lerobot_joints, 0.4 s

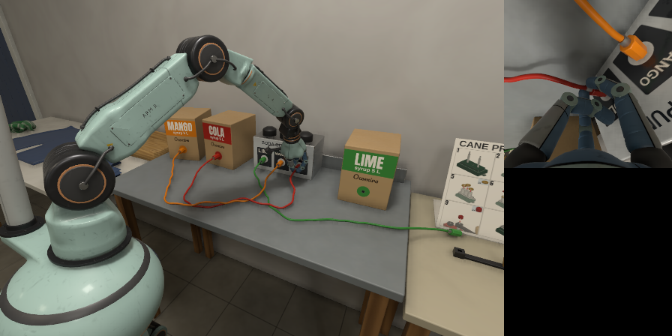R joints 23 45 77 19 34 -37, 621 -240 62, 34 0 -94, 94 0 34, 17, tips 0 29 102, 10 -1 146, -11 -1 146. Torso joints 286. Base. Camera -274 -561 532, 78 45 -44, 49 -87 -2
{"j1.pos": 23.4, "j2.pos": 44.9, "j3.pos": 77.4, "j4.pos": 18.8, "j5.pos": 34.0, "j6.pos": -36.9, "grip.pos": 12, "thumb_x.pos": 0.0, "thumb_y.pos": 28.6, "thumb_z.pos": 102.5, "index_x.pos": 9.9, "index_y.pos": -0.8, "index_z.pos": 145.6, "middle_x.pos": -11.4, "middle_y.pos": -0.9, "middle_z.pos": 145.6, "t1.pos": 285.5, "forward.pos": 0.0, "left.pos": 0.0, "turn_left.pos": 0.0}

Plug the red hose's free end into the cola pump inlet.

{"j1.pos": 22.9, "j2.pos": 46.4, "j3.pos": 74.2, "j4.pos": 18.0, "j5.pos": 35.0, "j6.pos": -35.6, "grip.pos": 17, "thumb_x.pos": 0.0, "thumb_y.pos": 28.5, "thumb_z.pos": 101.6, "index_x.pos": 5.5, "index_y.pos": 17.8, "index_z.pos": 147.6, "middle_x.pos": -4.3, "middle_y.pos": 15.3, "middle_z.pos": 147.7, "t1.pos": 285.7, "forward.pos": 0.2, "left.pos": 0.0, "turn_left.pos": 0.0}
